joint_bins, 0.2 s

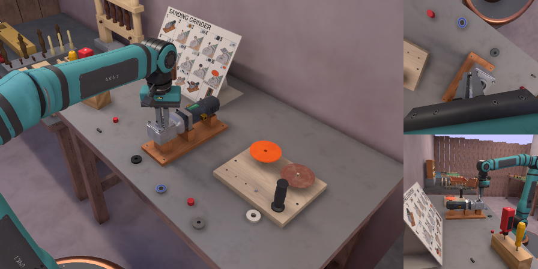R joints -45 -11 112 -1 79 -31, 401 333 154, 1 -1 -100, -97 24 -1, 8. Base. Camera 341 -538 810, 16 76 -63, 98 -20 0

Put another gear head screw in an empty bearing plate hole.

125 128 129 128 127 131 1 128 128 128
